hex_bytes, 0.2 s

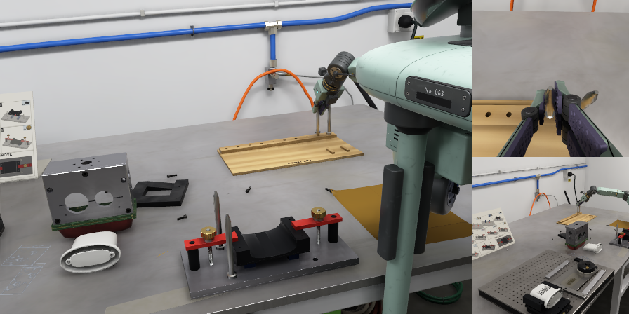R 275 391 1511, -17 71 68, 97 -1 25, 11. Base. Camera 516, -2 35 94, 100 6 0

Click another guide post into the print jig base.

89A7D07078C4804737FFF800800800
